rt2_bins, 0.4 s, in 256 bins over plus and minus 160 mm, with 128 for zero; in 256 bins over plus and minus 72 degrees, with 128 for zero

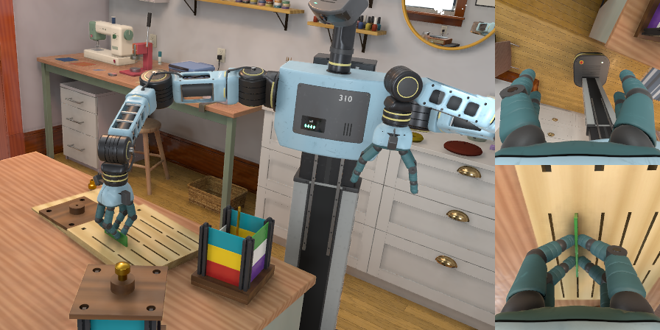R 463 -459 47, 0 0 -100, -90 44 0, 0, tips 19 -9 130, 19 7 131, -19 7 131, -19 -9 131. L 370 168 277, 0 0 -100, 0 -100 0, 112, tips 19 66 131, 19 -66 131, -19 -66 131, -19 66 131. Base. Camera 1513 147 712, -90 -24 -36, -28 96 8

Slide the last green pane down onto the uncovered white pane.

0 129 143 165 128 128 115 254 128 136 123 128 117 119 128 117 120 128 139 119 128 128 128 128 128 128 0 128 128 128 128 128 128 128 128 128 128 128 128 128 128 128
